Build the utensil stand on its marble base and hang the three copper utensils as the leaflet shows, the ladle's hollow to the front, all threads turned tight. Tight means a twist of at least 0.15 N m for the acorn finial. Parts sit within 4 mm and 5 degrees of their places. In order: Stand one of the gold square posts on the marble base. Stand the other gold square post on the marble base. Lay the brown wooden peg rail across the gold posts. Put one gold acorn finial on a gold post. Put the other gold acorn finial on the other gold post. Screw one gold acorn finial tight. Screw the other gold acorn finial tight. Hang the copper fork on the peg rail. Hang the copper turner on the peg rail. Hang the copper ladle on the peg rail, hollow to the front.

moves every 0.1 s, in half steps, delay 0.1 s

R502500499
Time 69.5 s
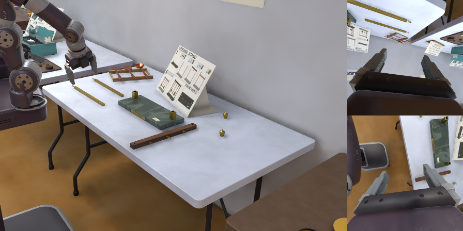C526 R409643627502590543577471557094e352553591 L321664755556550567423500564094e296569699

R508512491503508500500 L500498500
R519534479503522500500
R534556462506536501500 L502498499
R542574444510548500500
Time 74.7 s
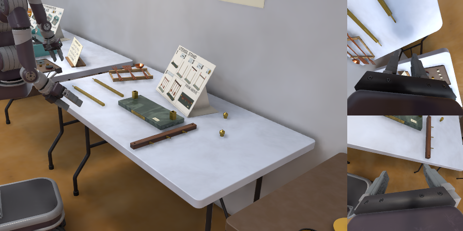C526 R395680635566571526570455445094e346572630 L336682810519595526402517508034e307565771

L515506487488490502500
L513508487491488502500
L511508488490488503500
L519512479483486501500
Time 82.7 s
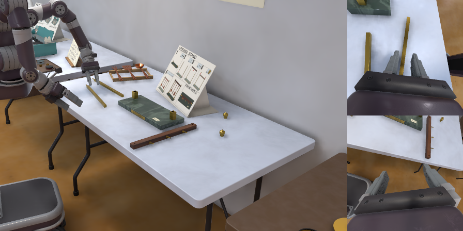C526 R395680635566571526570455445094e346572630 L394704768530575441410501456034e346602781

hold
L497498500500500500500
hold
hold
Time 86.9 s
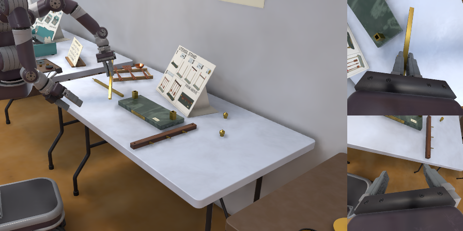C526 R395680635566571526570455445094e346572630 L421683755524596484404526514013e352589753

L548456486540526488500
L545458489540526488500
L544456487538526487500
L541456487540526485500
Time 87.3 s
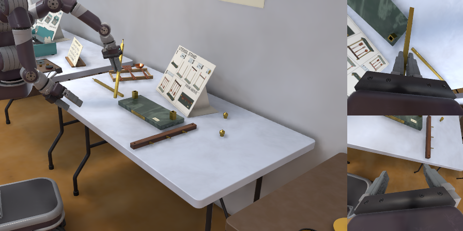C526 R395680635566571526570455445094e346572630 L432675752530595506412525539013e353589744

L540454488541524487500
L540452485541522487500
L537454485541522487500
L534454485540522485500
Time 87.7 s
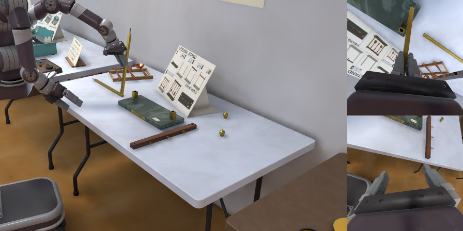C526 R395680635566571526570455445094e346572630 L441665749541587528422518560013e353589736

L533454486540522485500
L530458486537520485500
L524474488534516488500
L518490490528514490500
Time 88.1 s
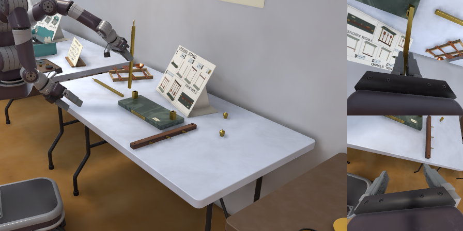C526 R395680635566571526570455445094e346572631 L448656746554572543433506574013e353590730

L510514497518508493500
L502530499
L497526503502502499500
L497510503
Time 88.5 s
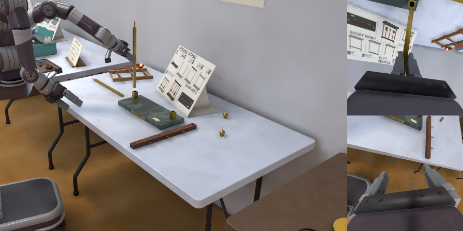C526 R395680635565571526570456445094e346572631 L451660745559565548437500578013e355594728

hold
L496498501
hold
hold
hold
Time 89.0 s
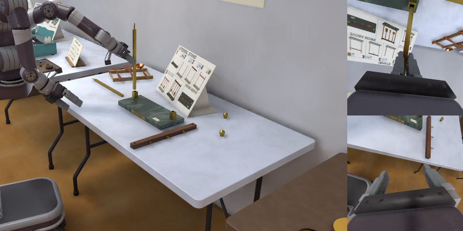C526 R395680635566571526570455445094e346572630 L451661745560565548438500578013e355594728

hold
L497496503
L495496504
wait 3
L498498501
L500504503499498498500
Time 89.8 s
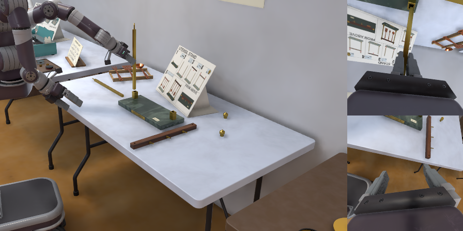C526 R395680635566571526570455445094e346572630 L451661745559565548438500578013e355594728

L500506503499498496500
L497508503
L496508501
L497508500500500500500
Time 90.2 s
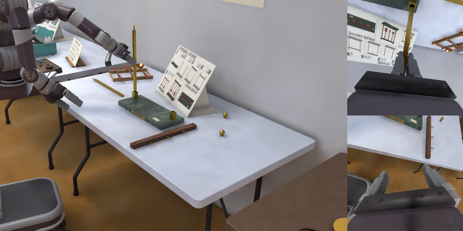C526 R395680635565571526570455445094e346572631 L451662746560564548437501578013e355595728

L497508500
L497510500
L497510503
L497512503
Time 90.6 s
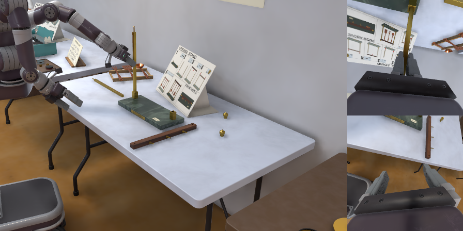C526 R395680635566571526570455445094e346572630 L451665745560564548437501578013e356596728

L497508503
L496508501
L496508501
L496510501
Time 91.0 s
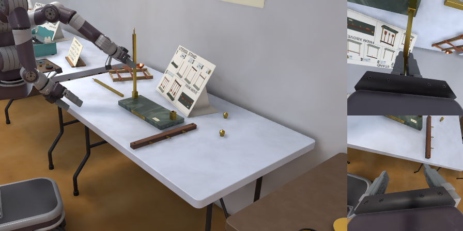C526 R395680635566571526570455445094e346572631 L451667746560564548437501578013e356598728

L498508501
L498508501501500502500
L496508501
L496508501
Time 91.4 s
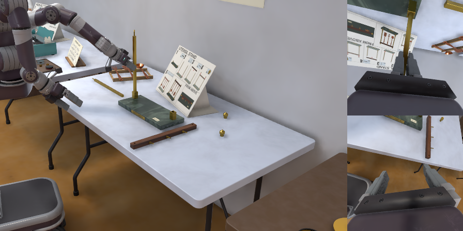C526 R395680635566571526570455445094e346572631 L451670745560564548437501578013e357599728

L496508501
L497510503
L497510503
L496506501
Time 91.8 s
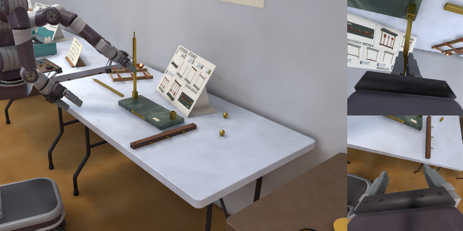C526 R395680635566571526570455445094e346572631 L451672745560564548437501578013e358601728

L496502501
hold
L497500503
hold
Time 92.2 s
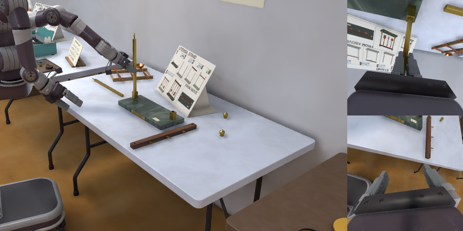C526 R395680635566571526570455445094e346572631 L451673745560564548437501578013e358601728

hold
L496498501500500500521
hold
hold
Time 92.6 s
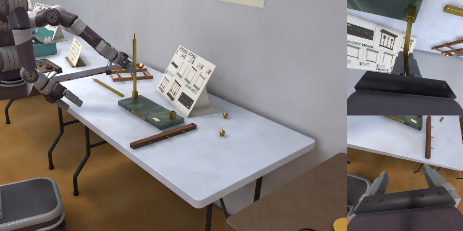C526 R395680635566571526570455445094e346572631 L451674746560564547437501578034e358601728

hold
L496496498
L477490485
L454486473
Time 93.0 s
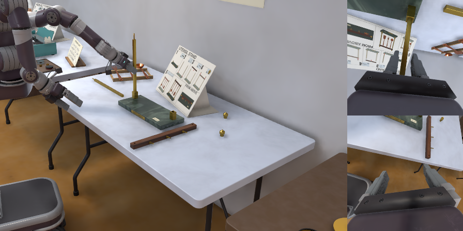C526 R395680635565571526570456445094e346572630 L451673745560564548437501578034e357600727

L441492479501510504500
L441508497500524513500
L461530537500540518500
L483548574498554523500
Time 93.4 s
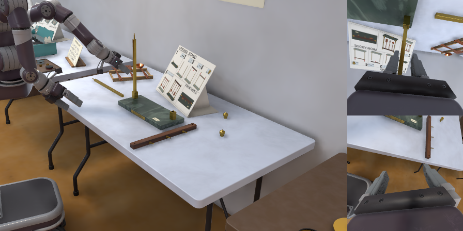C526 R395680635566571527570456445094e346572630 L441673741561566543444498583034e352592727

L488556593495560522500
L481550593495562519500
L470544589494562515500
L462536589493560514500
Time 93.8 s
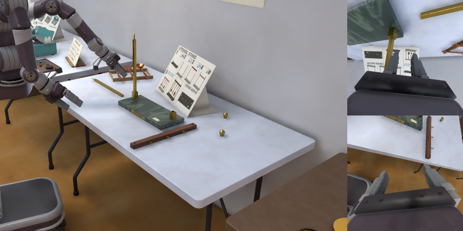C526 R395680635565571526570456445094e346572630 L438685760563577513488493599034e351593750

L453532591492562509500
L446528591493562504500
L436524592492562499500
Re502500499 L429518593492562496500e472550598
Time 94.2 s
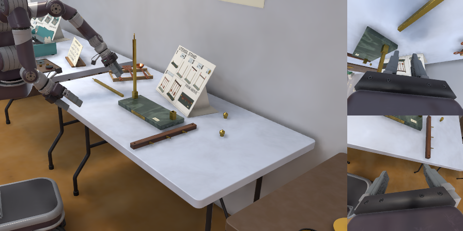C526 R395680635566571527570455445094e346572630 L427692779557580482533498594034e346600771

L423512589492560494500
L419510585492556491500
L428514570492548491500
L442524553494538492500
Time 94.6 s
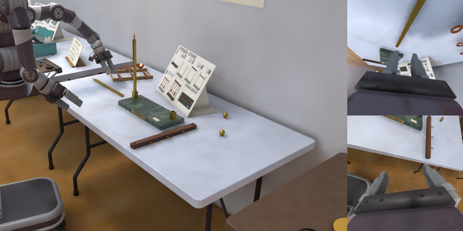C526 R395680635566571526570455445094e346572630 L410695797547577456569499573034e340611789

L468532527496522495500
L493536504499508498500
L504528492
L503514495
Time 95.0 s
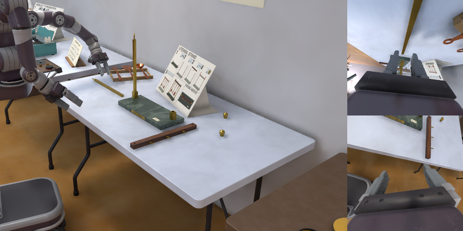C526 R395680635566571526570455445094e346572630 L405701802542574448578499562034e340619793

L500504497502500499500
hold
hold
hold
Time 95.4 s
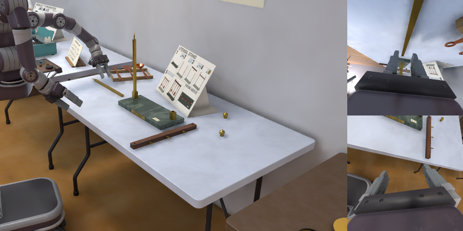C526 R395680635566571526570455445094e346572630 L405703801542575448579498562034e340620793

hold
hold
hold
L499498498
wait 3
L505520493
L511544485
L514556483501500502500
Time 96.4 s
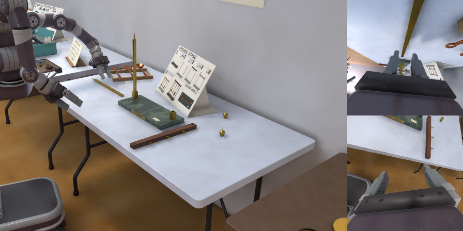C526 R395680635566571526570455445094e346572630 L407708800542575448579499562034e341624792

L511552485
L508538488
L505528491
L502514496
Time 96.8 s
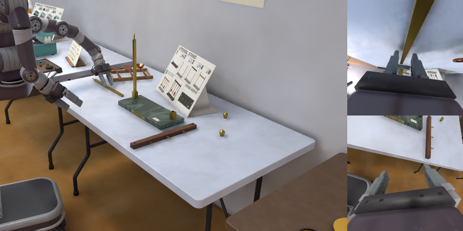C526 R395680635566571526570455445094e346572630 L409717797541575449579499562034e344632791

hold
hold
L499496498500500500466
hold
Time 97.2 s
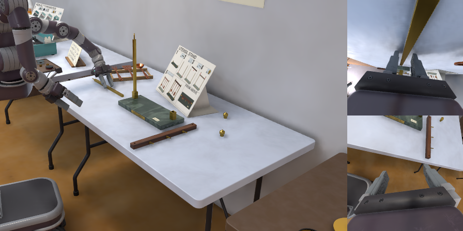C526 R395680635566571526570455445094e346572630 L409718797541575449579499562016e344632791

hold
L498498501
L498494501
L497478500
L499458498
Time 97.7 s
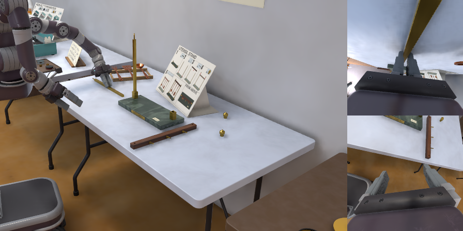C526 R395680635566571526570455445094e346572630 L409716797542575449579499562013e344631791

L497444497
L499438498
L499444498
L499456498
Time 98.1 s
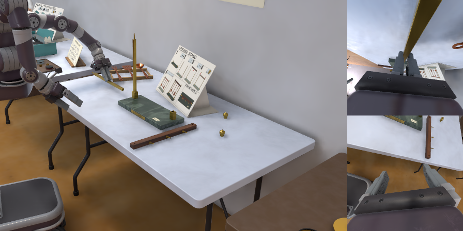C526 R395680635566571526570455445094e346572630 L409705797542575449578498562013e343621790

L497472500
L497486500
hold
hold
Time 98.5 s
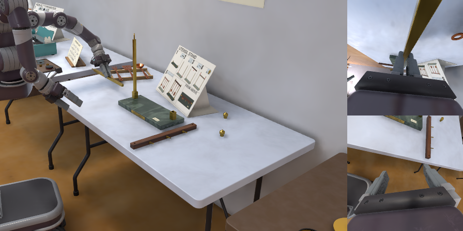C526 R395680635566571526570455445094e346572630 L409701797541575449579499562013e342618790

hold
L501490476505504493500
L505482449510510490500
L508474421516516484500
L509470404519520482500
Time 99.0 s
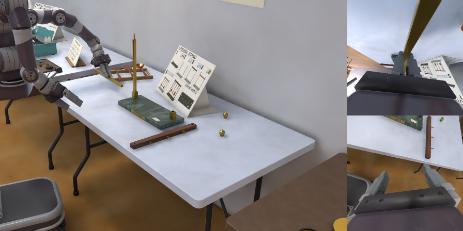C526 R395680635566571526570455445094e346572630 L411699788543576451582489556013e343611784

L509466391522524479500
L511464387522524479500
L511464387521524478500
L511464387521524478500
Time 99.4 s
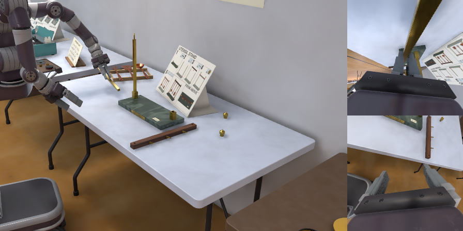C526 R395680635566571526570455445094e346572630 L414693767547577456587471541013e343602773

L511464387521524478500
L512464386522526477500
L511464387522526477500
L511462387522524477500
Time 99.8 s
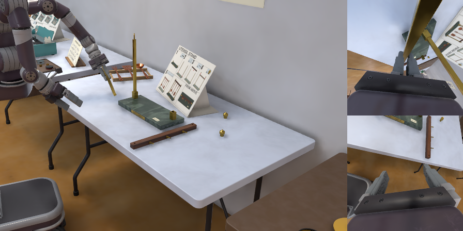C526 R395680635565571526570455445094e346572630 L418685740552576461585450516013e340592753

L512462389521524478500
L512462389521524478500
L512462392521524478500
L512462395521522478500
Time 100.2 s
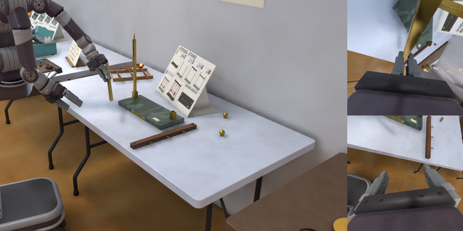C526 R395680635565571526570455445094e346572630 L421679719557574463578438495013e338590742

L509466407518520480500
L509470420514518483500
L506476438511514485500
L504482455508510491500
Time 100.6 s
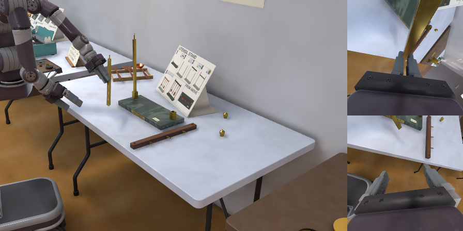C526 R395680635566571526570455445094e346572630 L424672700561571465568430476013e335588732

L502488475505506493500
L499494493
hold
hold
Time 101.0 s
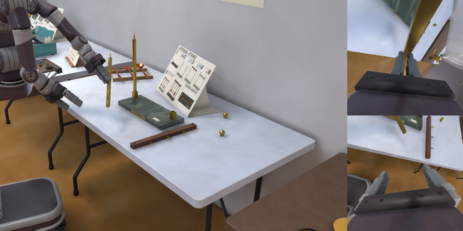C526 R395680635566571526570455445094e346572630 L424671695562570465564429472013e335589729

hold
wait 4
B501498500
B504491500
L498498501 B509482500
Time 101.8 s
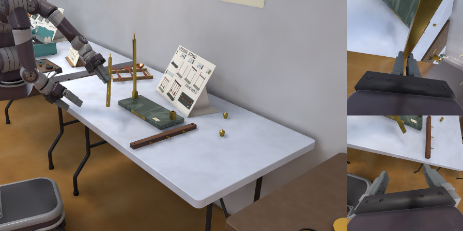C526 R395680635566571526570455445094e347572629 L425671695562570465564429472013e336589728

B513473500
B518464500
B522455500
B525448500
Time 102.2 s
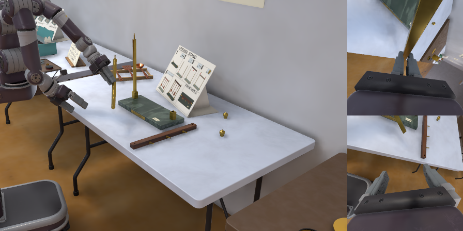C526 R406680626566571526570455445094e360572619 L435670686563570465564428472013e348589718

B527444501
B529440501
B530438500
B530437500
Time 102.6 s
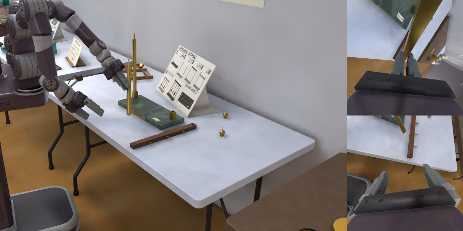C526 R426680608566571526570455445094e381572601 L456671669562570465564429472013e369589700

B529439500
B528440500
B527444500
L497496503 B524450500
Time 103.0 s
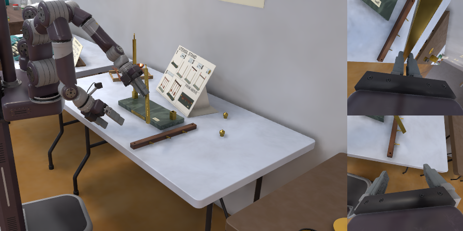C526 R448680590565571527571456445094e402572583 L477671650562570465564429472013e390589682

B521457500
B517465501
B513474501
B508483500
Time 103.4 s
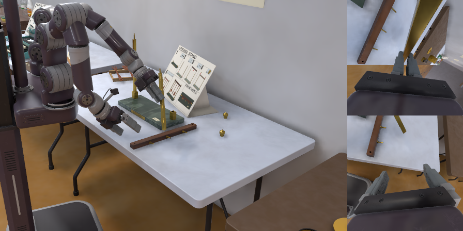C526 R462680578565571527571456445094e413571574 L491671639562570465564429472013e401589673

hold
hold
hold
hold
